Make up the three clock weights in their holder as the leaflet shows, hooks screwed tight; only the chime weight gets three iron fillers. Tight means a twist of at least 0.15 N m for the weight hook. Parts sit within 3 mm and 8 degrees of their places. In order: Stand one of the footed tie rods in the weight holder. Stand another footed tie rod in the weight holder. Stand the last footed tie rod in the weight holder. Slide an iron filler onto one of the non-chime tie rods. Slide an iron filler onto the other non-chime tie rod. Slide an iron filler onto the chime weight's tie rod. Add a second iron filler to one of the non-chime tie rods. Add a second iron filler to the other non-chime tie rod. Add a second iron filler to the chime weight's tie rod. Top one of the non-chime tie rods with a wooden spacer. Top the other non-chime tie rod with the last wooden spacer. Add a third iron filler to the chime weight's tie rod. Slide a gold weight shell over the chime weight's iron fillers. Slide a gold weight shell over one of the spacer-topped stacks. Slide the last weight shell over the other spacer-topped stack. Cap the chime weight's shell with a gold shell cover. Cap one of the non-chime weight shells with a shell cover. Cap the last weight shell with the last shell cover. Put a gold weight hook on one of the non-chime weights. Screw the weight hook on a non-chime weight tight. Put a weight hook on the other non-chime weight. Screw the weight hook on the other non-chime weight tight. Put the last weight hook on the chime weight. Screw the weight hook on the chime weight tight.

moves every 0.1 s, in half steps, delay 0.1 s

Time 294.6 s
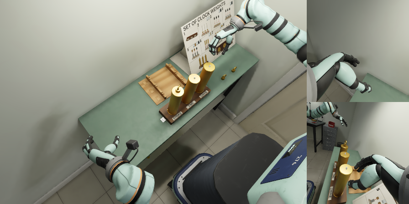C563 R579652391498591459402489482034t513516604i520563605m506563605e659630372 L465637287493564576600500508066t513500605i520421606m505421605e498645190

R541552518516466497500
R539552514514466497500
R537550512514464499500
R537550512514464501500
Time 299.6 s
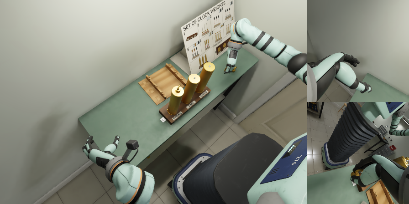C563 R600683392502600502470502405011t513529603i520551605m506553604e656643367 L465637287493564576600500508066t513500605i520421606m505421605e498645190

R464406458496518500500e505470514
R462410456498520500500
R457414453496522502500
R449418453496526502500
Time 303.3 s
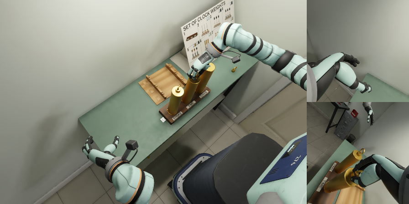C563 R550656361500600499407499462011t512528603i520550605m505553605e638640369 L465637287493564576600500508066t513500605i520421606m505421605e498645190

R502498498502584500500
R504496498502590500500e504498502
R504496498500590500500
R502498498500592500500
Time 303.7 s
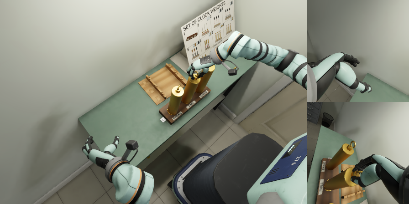C563 R550656361501600500401501515011t512528604i521550605m506553604e640640369 L465637287493564576600500508066t513500605i520421606m505421605e498645190

R500498498500592500500e454484501
R500496498500592500500
R500496498500592500500
R500496496500590500500e431418512
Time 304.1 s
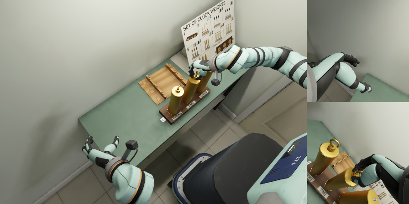C563 R549656360500600499442501581011t512528604i521550605m506553604e627633370 L465637287493564576600500508066t513500605i520421606m505421605e498645190

R502496498502568500500t502510497i499495499m499494498e447398517
R504496502502532498500t501500500i500500501m500499500
Rt500499500i500501500m500501500e492474504
R504496498500502500500t500498500i500501499m501502500
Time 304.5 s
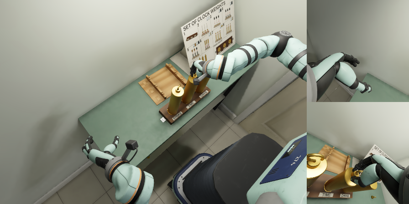C563 R549656360500600500477500597013t512527604i521551606m505554605e620619373 L465637287493564576600500508066t513500605i520421606m505421605e498645190

Rt500498500i500502499m500502500
Rt500497500i500502500m500503500
Rt500495500i500506500m500505500
Rt500495500i499506500
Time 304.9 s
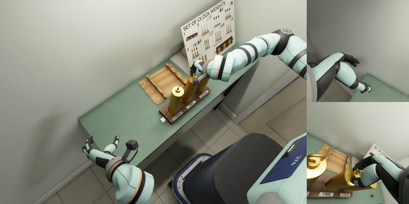C563 R549656360500600500478500598018t512525604i521554605m506557605e620618373 L465637287493564576600500508066t513500605i520421606m505421605e498645190

Rm500501500
R504496502
R504494504t501499501e504494502
R504496502500474500500e522518503
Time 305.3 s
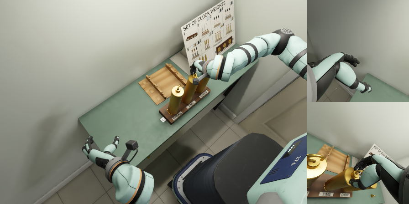C563 R549656360500600500478500598026t512521604i520559605m506560605e620618373 L465637287493564576600500508066t513500605i520421606m505421605e498645190

R502496500498432500500
R504498500498404500500
R506498502500396502500
R504498500500394504500
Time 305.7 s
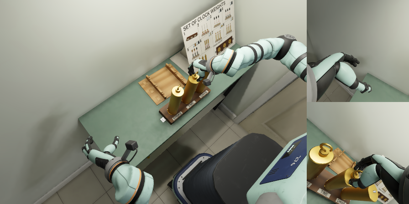C563 R549656361502600499438502579027t513520605i520560605m506559605e630627373 L465637287493564577600500508066t513500605i520421606m505421605e498645190

R502496500500394502500
R502496500500394502500
R502498500498394502500e508514494
R500498500498394502500
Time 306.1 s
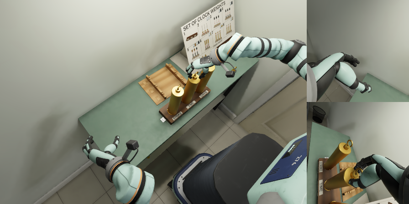C563 R549656361501600501400501498027t513520605i520560605m506559605e641632373 L465637287493564577600500508066t513500605i520421606m505421605e498645190

R500496500498394502500
R502496498498394500500t500506500i500497501m500496501e442492497
R502496498500394500500
R500496498500394500500t500506500i500496500m500495500
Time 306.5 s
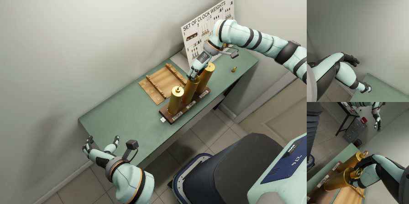C563 R549656361500600500433500426023t513522605i520558605m506557605e630631372 L465637287493564576600500508066t513500605i520421606m505421605e498645190

R500496498500394500500t500505500i500494500m500494500
R502496498500418500500t500505500i500494500m500494500
R502496498500462498500t499500500i500494500m500499500
R502496498502490498500t499500499i499493499
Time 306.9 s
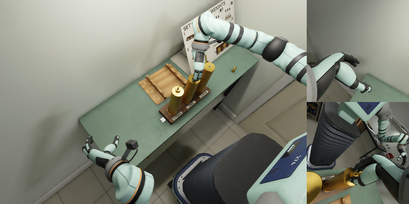C563 R549656361499600499490499400015t514526605i521553606m506553606e618625371 L465637287493564576600500508066t513500605i520421606m505421605e498645190

Rt499509497i499497499m499496498
Rt501520494i498494498m499491497
Rt501522493i498492497m499490496
R502496498500508500500
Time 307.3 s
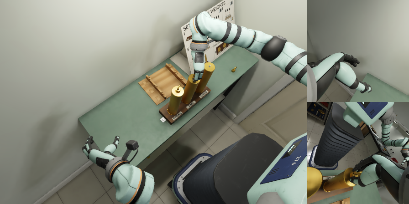C563 R549656361500600500495500400013t514526605i520551606m505552605e617624370 L465637287493564576600500508066t513500605i520421606m505421605e498645190

R502496498500546500500
R502496498500584500500i499491497m500490496e564538510
R504496498500600500500t501522491i499490496m500489495
R504496500500604500500t502524490i498489496m499488495
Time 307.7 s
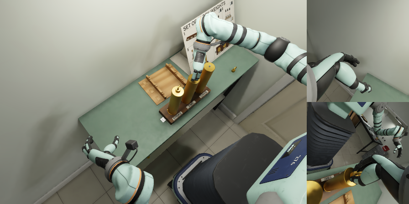C563 R549656361501600500452501412011t513527605i520551606m505552605e629630372 L465637287493564577600500508066t513500605i520421606m505421605e498645190

R502496500500606502500t502526489m499487494e568518504
R502496498500604502500i497489496
R502496498500604502500e540498502
R502496500500604500500
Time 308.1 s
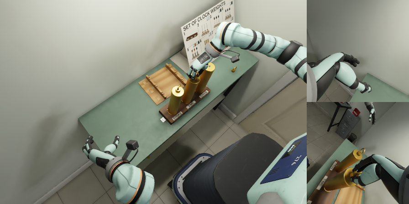C563 R549656361501600500407501464011t513527605i520550605m506552606e640632373 L465637287493564577600500508066t513500605i520421606m505421605e498645190

R502496500500604500500e494490504
R502496500500604500500
R502496500500606500500
R502496500502606500500
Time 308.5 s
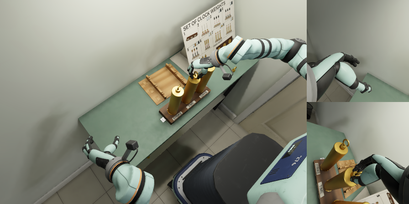C563 R549656361501600499414501552011t513527605i520551605m506552606e636628374 L465637287493564576600500508066t513500605i520421606m505421605e498645190

R502496500502606500500
R502496500500598500500t502520493i499491497m499490496
R504496500502560500500t501507498i500497499m500496499
R504496500500512498500t500499500i500501500m500501500
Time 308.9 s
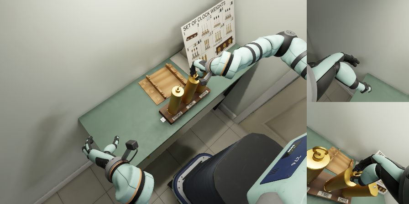C563 R549656361499600500471500596011t513527605i520550605m506552606e622617373 L465637287493564576600500508066t513500605i520421606m505421605e498645190

R504496500498456498500t500499500i499502500m500501500
R504498500498414500500t500499500i499502500m500502500
R506498500500398500500t500498500i500502500m500502500
R504498500502392500500t500495499i500505499m500505499
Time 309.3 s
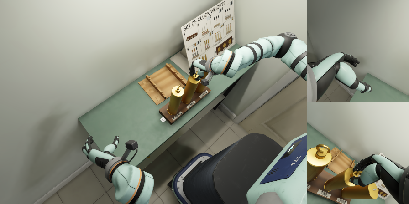C563 R549656361501600499436501577017t513525605i520554606m506554606e633627374 L465637287493564577600500508066t513500605i520421606m505421605e498645190

R502498500500392502500t500494499i500507499m500506499e558532495
R502498500498394502500i500506500m500504500
R502498500498394502500t500498500i500502500
R500496500498392502500e490506497
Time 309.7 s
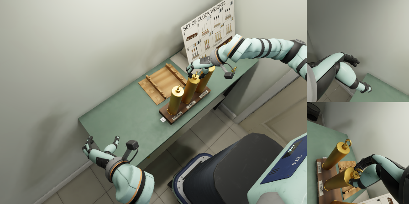C563 R549656361501600500401501516027t513520604i520560605m506559605e641631373 L465637287493564577600500508066t513500605i520421606m505421605e498645190

R500496500498392502500i500499500
R502496498498394502500t500503500i500498500m500496499e448498495
R502496498498394502500t500506500i500496500m500494499
R500496498498394500500i500496500
